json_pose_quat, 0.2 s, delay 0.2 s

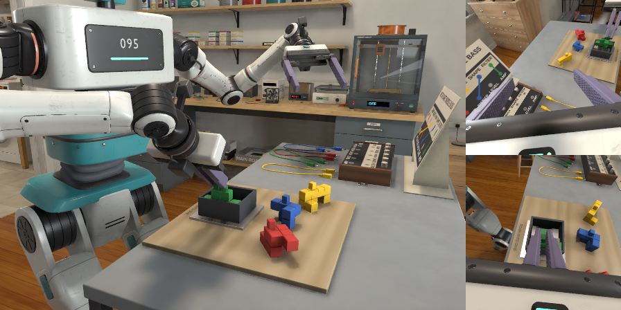R 402 3 92, -18 75 -64, 97 24 0, 11. L 400 447 253, 63 -54 -56, -68 -73 -6, 128. Base. Camera 855 -522 336, -60 76 -27, 78 62 1
{"right": {"position": [0.402, 0.003, 0.092], "rotation": [0.335, -0.558, -0.713, -0.262], "gripper": 0.011}, "left": {"position": [0.400, 0.447, 0.253], "rotation": [0.149, 0.816, -0.335, 0.447], "gripper": 0.128}, "base": [0.000, 0.000, 0.000]}

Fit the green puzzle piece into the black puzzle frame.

{"right": {"position": [0.402, 0.003, 0.082], "gripper": 0.000}, "left": {"position": [0.400, 0.447, 0.254]}}
